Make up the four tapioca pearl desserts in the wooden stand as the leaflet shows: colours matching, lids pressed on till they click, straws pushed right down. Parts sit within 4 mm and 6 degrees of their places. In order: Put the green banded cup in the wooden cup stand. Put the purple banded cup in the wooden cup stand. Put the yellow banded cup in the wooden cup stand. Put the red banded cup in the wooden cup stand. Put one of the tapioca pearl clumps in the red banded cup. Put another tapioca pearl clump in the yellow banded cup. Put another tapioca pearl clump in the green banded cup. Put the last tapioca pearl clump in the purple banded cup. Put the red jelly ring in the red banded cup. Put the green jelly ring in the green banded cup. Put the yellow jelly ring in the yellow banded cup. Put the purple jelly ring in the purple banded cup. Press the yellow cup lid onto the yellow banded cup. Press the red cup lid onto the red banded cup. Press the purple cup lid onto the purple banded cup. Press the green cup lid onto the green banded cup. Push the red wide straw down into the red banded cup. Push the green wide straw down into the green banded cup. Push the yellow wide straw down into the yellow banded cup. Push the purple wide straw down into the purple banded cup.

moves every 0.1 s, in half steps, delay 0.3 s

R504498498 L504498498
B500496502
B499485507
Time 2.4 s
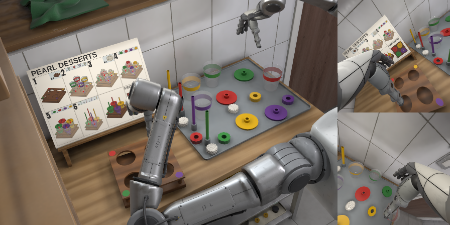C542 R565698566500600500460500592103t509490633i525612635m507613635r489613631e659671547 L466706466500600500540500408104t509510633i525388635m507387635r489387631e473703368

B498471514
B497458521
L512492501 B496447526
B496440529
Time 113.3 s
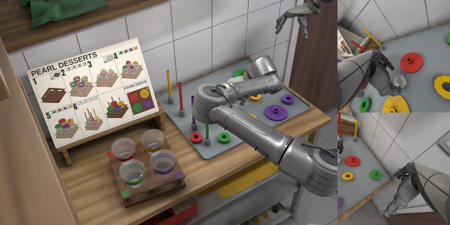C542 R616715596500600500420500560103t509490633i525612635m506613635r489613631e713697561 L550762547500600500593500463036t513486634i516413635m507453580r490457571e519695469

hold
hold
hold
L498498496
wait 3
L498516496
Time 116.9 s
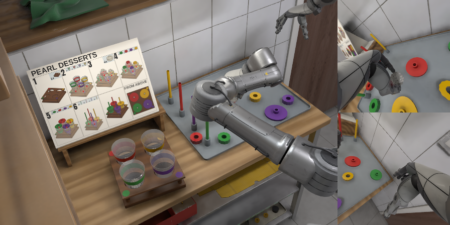C542 R616715596500600500420500560103t509490633i525612635m506613635r489613631e713697561 L547745545500600501593501463028t513481634i516423636m507452574r490456565e516684463

L447444447e472474440
L437456437e466482425
L432468427e464488417
L427478424500498500500
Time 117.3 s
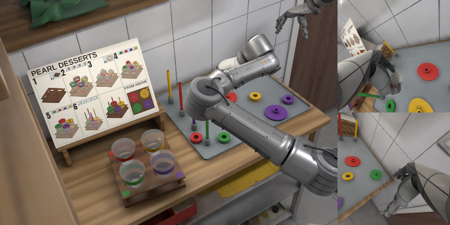C542 R616715596500600500420500560103t509490633i525612635m506613635r489613631e713697561 L539729537500600501593500463028t513481634i516423636m507452574r490456565e511675451

L427486424500496500500
L425492420498494499500
L424492417497494500500
L424494417499492502500t500495500i501505499e485500405
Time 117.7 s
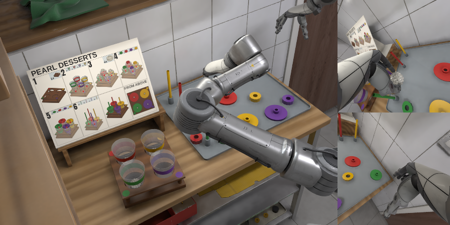C542 R616715596500600500420500560103t509490633i525612635m506613635r489613631e713697561 L522723520500600501593500464028t513481634i516423636m507452574r490456565e503674431

L424494417500490500500
L427496417500490500500t500495500
L428498415500486500500t500495499
L432504410497482500500t500495499
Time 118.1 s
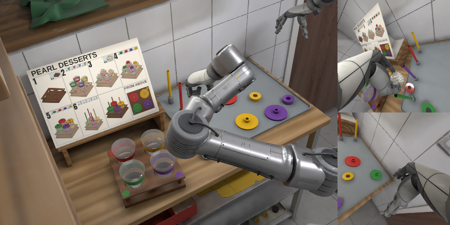C542 R616715596500600500420500560103t509490633i525612635m506613635r489613631e713697561 L508722505500600501595501468028t513481634i516423635m507452574r490456565e499674410

L436510408497478500500t500495499
L441518407500474500500t500495500
L447524407500470500500t500495500
L450528406499468502500t500494500
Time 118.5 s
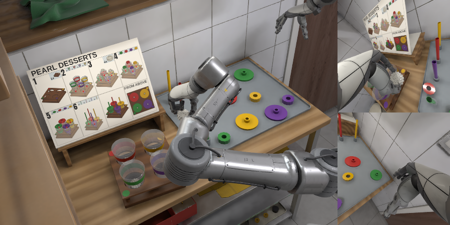C542 R616715596500600500420500560103t509490633i525612635m506613635r489613631e713697561 L491723485500600500598500481028t513481634i516423635m507452574r490456565e500676391

L452534413499468502500t500494499
L459538428499470502500t500494499
L472538450500476500500t500495499
L487532473t500495499e502500497
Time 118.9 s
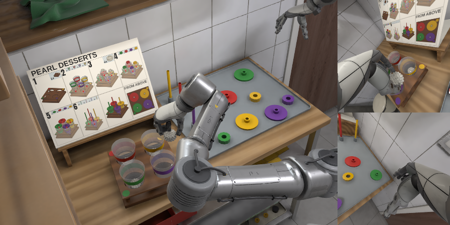C542 R616715596500600500420500560103t509490633i525612635m506613635r489613631e713697561 L481728468500600501600500501028t513481634i516423635m507452574r490456565e503678376

L497528490497496500500t500495499
L501524498t500495500
L503520500
L503512500
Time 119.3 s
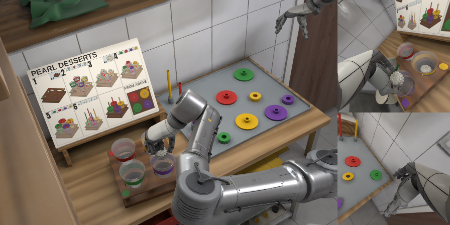C542 R616715596500600500420500560103t509490633i525612635m506613635r489613631e713697561 L475736459500600501599500514028t513481634i516423635m507452574r490456565e504678373

hold
hold
L503498500
hold
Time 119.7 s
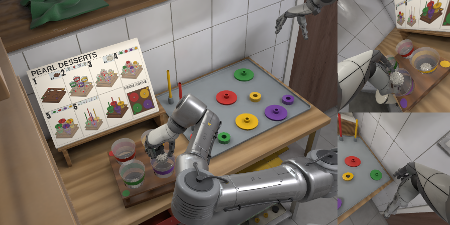C542 R616715596500600500420500560103t509490633i525612635m506613635r489613631e713697561 L475740459500600500599500515028t513481634i516423635m507452574r490456565e503679373

hold
L501498498
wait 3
L503498500
hold
hold
L503498500
hold
hold
L504504498
L505512496
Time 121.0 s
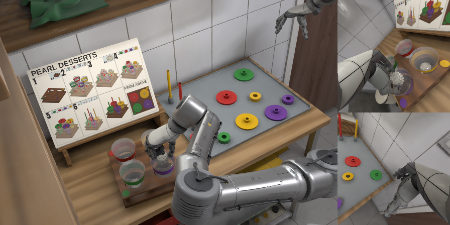C542 R616715596500600500420500560103t509490633i525612635m506613635r489613631e713697561 L476741459500600500599500515028t513481634i516423635m507452574r490456565e503679373

L504514498
L503512500
hold
hold
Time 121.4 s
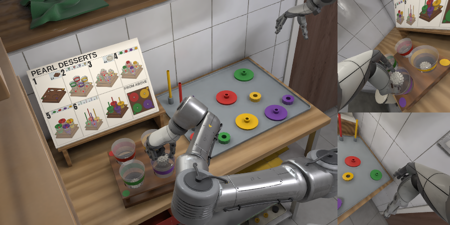C542 R616715596500600500420500560103t509490633i525612635m506613635r489613631e713697561 L476743459500600500599500515028t513481634i516423635m507452574r490456565e503680374

hold
Lt499505500i499497500
hold
Lt499505500i499497500
Lt499505500i499497500
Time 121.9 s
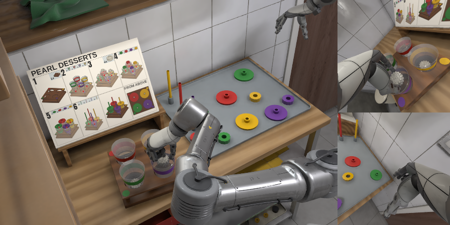C542 R616715596500600500420500560103t509490633i525612635m506613635r489613631e713697561 L476744459500600500599500515029t513482634i516422635m507452574r490456565e503680374

hold
hold
hold
Lt499505500
hold
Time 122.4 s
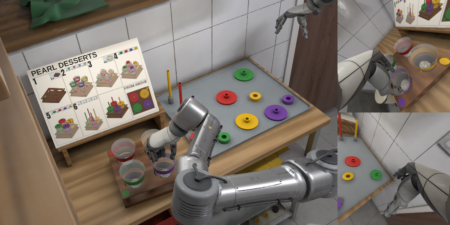C542 R616715596500600500420500560103t509490633i525612635m506613635r489613631e713697561 L476744459500600500599500515032t513485634i515422635m507452574r490456565e503680374

hold
L503496500t501495500i501500501m500501506r500501506
L503488500t501494500
L501464498t501494500i501500500
L501446498i500503499
L502458497t501498500i500500499
L503482500i500499500
hold
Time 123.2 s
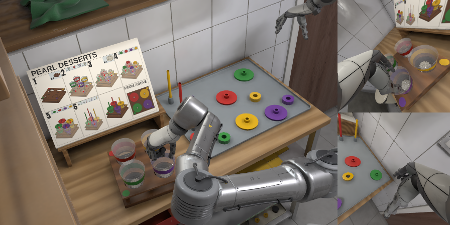C542 R616715596500600500420500560103t509490633i525612635m506613635r489613631e713697561 L476738459500600500599500515025t514479634i516422635m507453580r490457571e503679373

hold
hold
hold
L511500508503508500500t500503500i500496500
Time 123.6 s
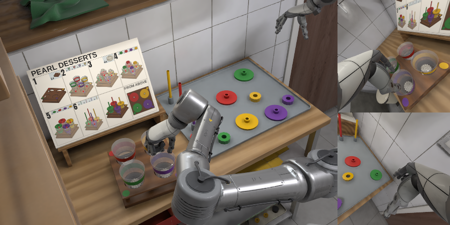C542 R616715596500600500420500560103t509490633i525612635m506613635r489613631e713697561 L476736459500600500599500515025t514478634i516421635m507453580r490457571e503678373

L523502522503518500500t499507500i500493500
L537502537504528498500t499509500i500491500
L544504548504534498500
L548506553506538499500
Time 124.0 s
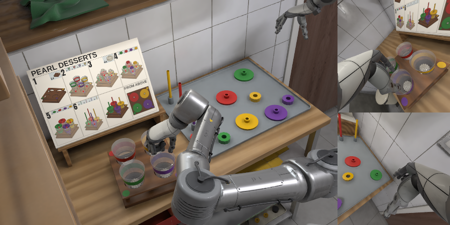C542 R616715596500600500420500560103t509490633i525612635m506613635r489613631e713697561 L479736463500600501600500506032t513482634i516416635m507453580r490457571e503679373

L547508554507540498500
L544510555505540496500
L540512557505538496500
L536512559507538498500e490506527
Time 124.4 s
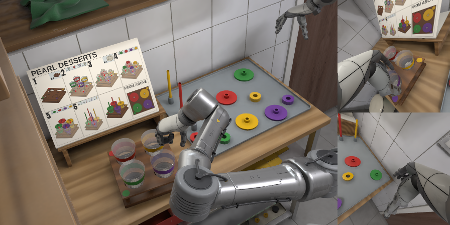C542 R616715596500600500420500560103t509490633i525612635m506613635r489613631e713697561 L488738473502600503598499482039t512487634i516411635m507453580r490457571e502679376

L535514560507538498500e490504530
L535516560507540498500
L536520559507540498500
L533526559507538498500
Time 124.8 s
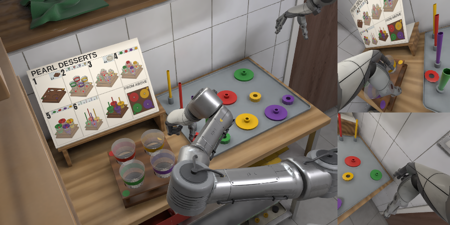C542 R616715596500600500420500560103t509490633i525612635m506613635r489613631e713697561 L497741487505600506588498452039t512487634i516411635m507453580r490457571e500681382

L533532559507538498500
L531542555507538498500
L528552550505536496500
L521562535505528496500
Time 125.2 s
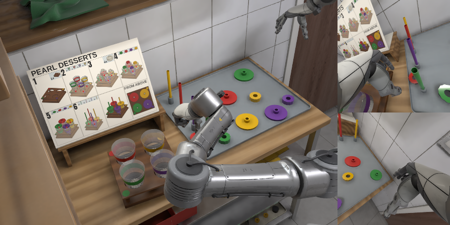C542 R616715596500600500420500560103t509490633i525612635m506613635r489613631e713697561 L504747500509599507571499429039t512487634i516411635m507453580r490457571e497684390

L513566522504520498500
L506550509503512500500
L502530501503504500500e497514508
L501512498
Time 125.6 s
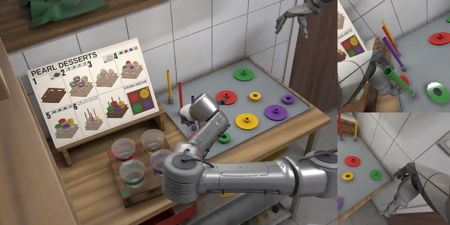C542 R616715596500600500420500560103t509490633i525612635m506613635r489613631e713697561 L508759507512599507557499418039t512487634i516411635m507453580r490457571e495691396

hold
hold
hold
L501514498
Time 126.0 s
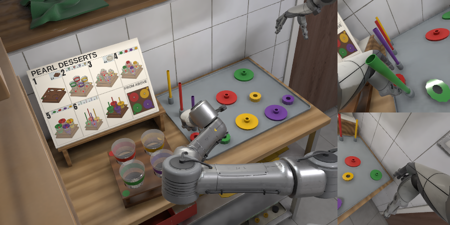C542 R616715596500600500420500560103t509490633i525612635m506613635r489613631e713697561 L508763507512599508555500417039t512487634i516411635m507453580r490457571e495693396

L498528499
L498532499
L501526498
L501518498
L501510498
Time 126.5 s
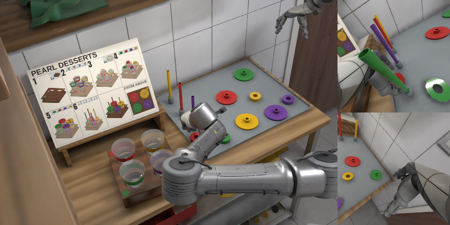C542 R616715596500600500420500560103t509490633i525612635m506613635r489613631e713697561 L508767507512599508555500417039t512487634i516411635m507453580r490457571e495696397

hold
hold
hold
Lt501495500i500504500
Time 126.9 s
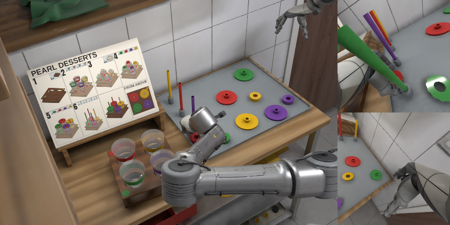C542 R616715596500600500420500560103t509490633i525612635m506613635r489613631e713697561 L508770507512599508555500417039t512487634i516411635m507453580r490457571e494697397

Lt501494500i500505500
Li500505500
Li500505500
Li500505500
Lt501498500i500501500
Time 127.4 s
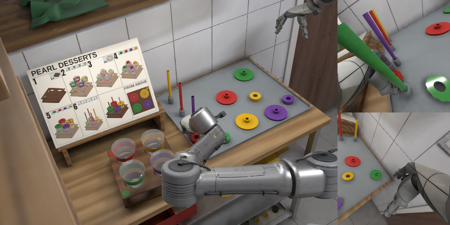C542 R616715596500600500420500560103t509490633i525612635m506613635r489613631e713697561 L508770507512599508555500417031t513482634i516416635m507453580r490457571e494697397

Li500502500
Lt500497499i500503499m500500497r500500497
L501492498t500496499i500505499
L501480498t500496499m500500497r500500497
L498456496m500500497r500499497
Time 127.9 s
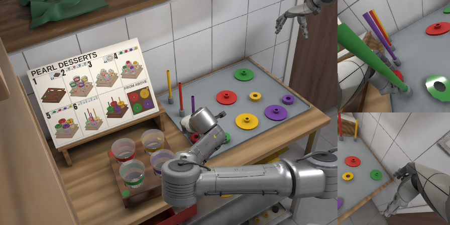C542 R616715596500600500420500560103t509490633i525612635m506613635r489613631e713697561 L508770507512599508555500417029t513481634i516419635m507453579r490457571e494697397

L492424494t500496500
L481406489500496500500t500496500
L471408481500494500500e512448477
L459418475
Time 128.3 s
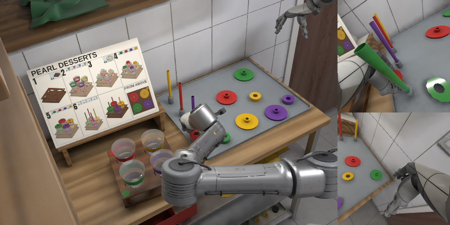C542 R616715596500600500420500560103t509490633i525612635m506613635r489613631e713697561 L507762507512599508556500417028t513481634i516420635m507453575r490456566e495693395

L446426468499494502500
L434436461500492500500
L425444457500492500500
L417454454500494500500
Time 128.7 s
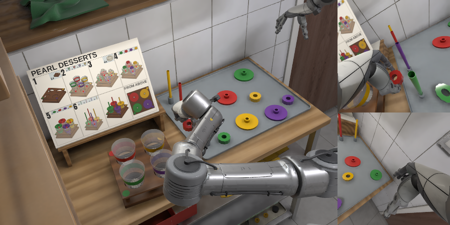C542 R616715596500600500420500560103t509490633i525612635m506613635r489613631e713697561 L498744502512599509559500419028t514480634i516420635m507453575r490456566e498683388

L414462452499494502500
L410472451499492502500
L403480453499492502500t499496499i500504500m500499499r500500499
L402486455499494502500t499496499
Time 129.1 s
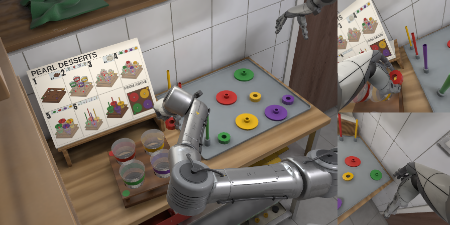C542 R616715596500600500420500560103t509490633i525612635m506613635r489613631e713697561 L481735493511599509563500422027t514480634i516420635m507453575r490456566e501680379

L402492458499494502500t499496500i501505500
L402498458500494500500t499496500e498502506
L402504458t499496500e495502514
L416508466500496503500t499495499e493506517
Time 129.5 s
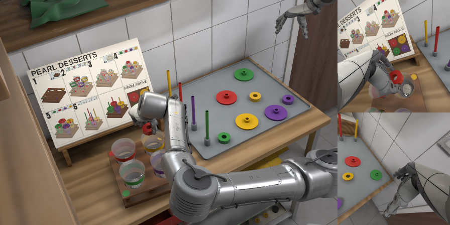C542 R616715596500600500420500560103t509490633i525612635m506613635r489613631e713697561 L460732484511599509566500425028t514480634i516420635m507452574r490456565e502680376

L442516475t499495499e494506515
L469520485t499496499e493508512
L489518492499498502500t499496499
L500520497t499496499
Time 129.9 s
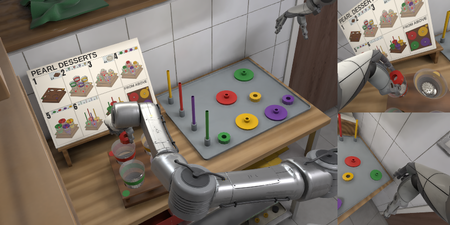C542 R616715596500600500420500560103t509490633i525612635m506613635r489613631e713697561 L442734477511599510568500427027t514480634i517421636m507452574r490456565e501680378

L503522500t499496500
L503518500t499496500
L503510500t499496500
L503504500t499496499
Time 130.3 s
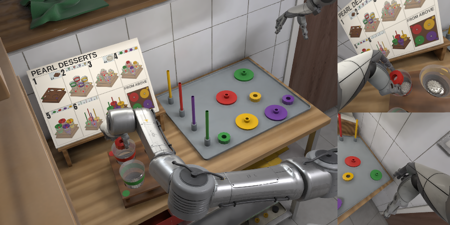C542 R616715596500600500420500560103t509490633i525612635m506613635r489613631e713697561 L440740476510599509569500427027t514480634i517421635m507452574r490456565e501682378

Lt499496499
L503498500t499496499
Lt499496499
Lt499496500
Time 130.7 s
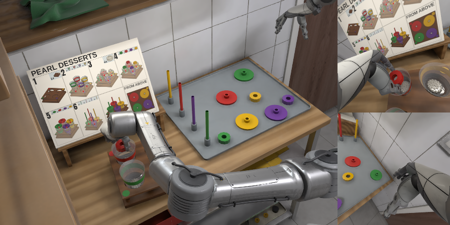C542 R616715596500600500420500560103t509490633i525612635m506613635r489613631e713697561 L440741476510599509569500427027t514480634i517421635m507452574r490456565e501682378

Lt499496500
Lt499496500
Lt499505500i499497500
Lt499506500
Lt499506500i499497500
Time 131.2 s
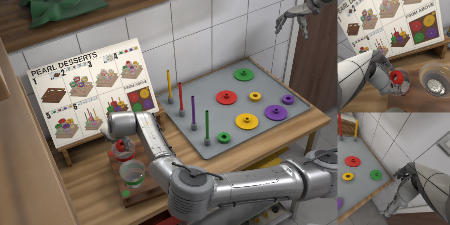C542 R616715596500600500420500560103t509490633i525612635m506613635r489613631e713697561 L440741476510599509569500427027t514480634i517421635m507452574r490456565e500682378

Lt499506500i501497500
Lt499506500i501497500
L503498500t499506500i501497500
Lt499505500i501497500
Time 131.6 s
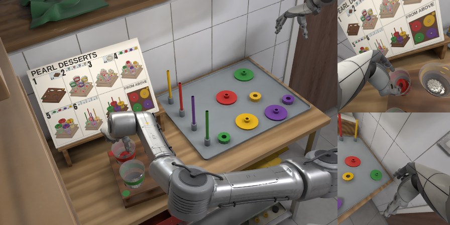C542 R616715596500600500420500560103t509490633i525612635m506613635r489613631e713697561 L440741476510599509569500427036t512487634i516418635m507452574r490456565e500682378

Lt499504500i501497500
Lt499504500i501497500
Lt499504500i501497500
Lt499504500i501497500
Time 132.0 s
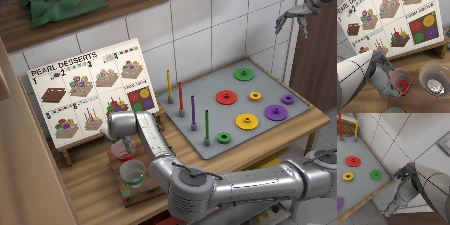C542 R616715596500600500420500560103t509490633i525612635m506613635r489613631e713697561 L440741476510599509569500427045t511494634i517414636m507452574r490456565e500682378

Lt499504500i501497500
Lt499504500i501497500
L503488500t500498500i497501500m500501507r500501506
L503474500t501493500
L507464500t502491500
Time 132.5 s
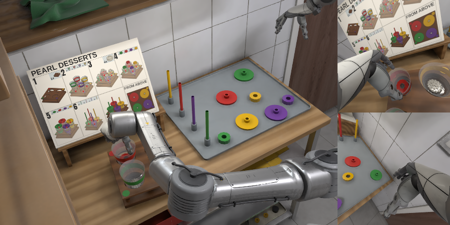C542 R616715596500600500420500560103t509490633i525612635m506613635r489613631e713697561 L440741476510599509569500427054t510501634i519409636m507452574r490456565e500682378

L516462502500498500500t502491500i500501500
L533466509499496502500t500501500i501503500
L553472516499494502500t499500500i501505500m500500497r500500498
L575476523499492502500t500500499i500499500m499500500r500500501
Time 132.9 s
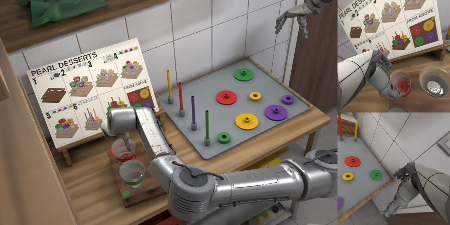C542 R616715596500600500420500560103t509490633i525612635m506613635r489613631e713697561 L441735477510599510569500428043t512491634i516411635m507453580r490457571e501681377

L593476529496490502500i499498500r500500501
L605476533496488502500t500498500m500500501
L610478533496486502500t500501500
L610480533497484500500t500496500i501504500m500500499r500500499e495488526
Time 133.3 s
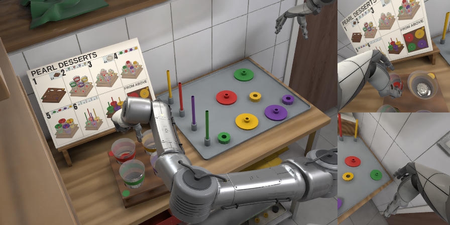C542 R616715596500600500420500560103t509490633i525612635m506613635r489613631e713697561 L458729482508599508574500433042t512491634i516412636m506453580r490457571e502679375

L610480533496484499500t500499500i500499500m500499500r499500500
L610478536494482501500t500497500i500499500
L610478536494482501500i500498500m500500501
L610480533496482502500
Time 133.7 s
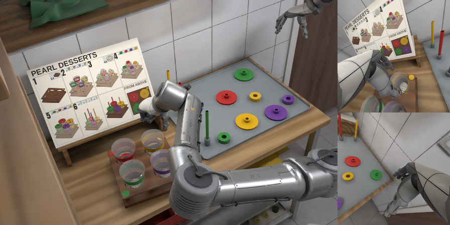C542 R616715596500600500420500560103t509490633i525612635m506613635r489613631e713697561 L478726488506600507581500441039t512489634i516414636m507453580r489457571e502677378

L610480533496482502500r501500500e491480583
L610482533494480501500e496472594
L611482534494480501500
L608482535494480501500
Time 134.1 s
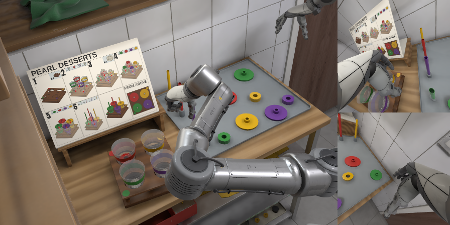C542 R616715596500600500420500560103t509490633i525612635m506613635r489613631e713697561 L501722495503600506588501453039t512487634i516412636m507453581r489457571e500674392

L605482533494482501500
L585488526496484499500
L554498515
L530518507497494498500
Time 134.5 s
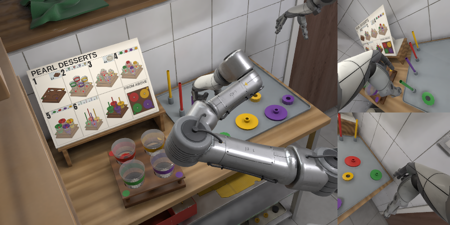C542 R616715596500600500420500560103t509490633i525612635m506613635r489613631e713697561 L523718502501600503594501466039t512487634i516412636m507453581r490456571e502668413

L522540504497494500500
L521566505497494500500e501520543
L519590504498494499500
L516606502498494499500
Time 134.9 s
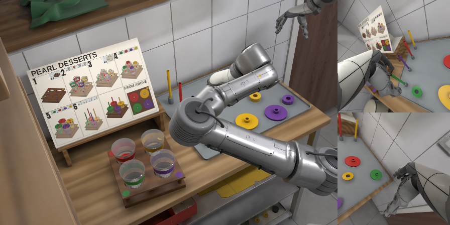C542 R616715596500600500420500560103t509490633i525612635m506613635r489613631e713697561 L532722504500600502596500472039t512487634i516412636m507453581r490456571e503668424

L512610501500494500500
L506610499500494500500
L504612498500494500500e492568534
L502592497500494500500e498558530
